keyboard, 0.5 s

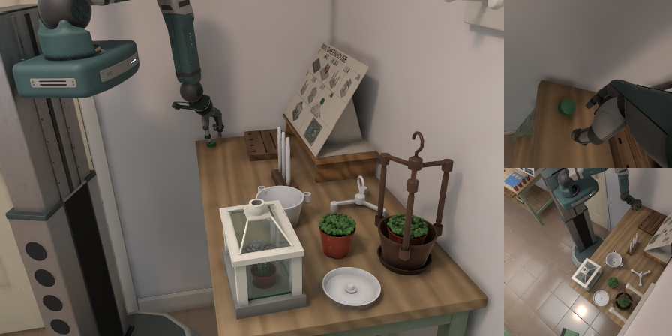R -169 602 1529, 3 100 -1, 50 -1 87, 33, tips 15 14 124, 15 80 125, 6 44 74. Base. Camera 652, -2 43 90, 100 5 0

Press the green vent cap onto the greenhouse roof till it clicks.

> a12 f5 w24 i1 q1 j1
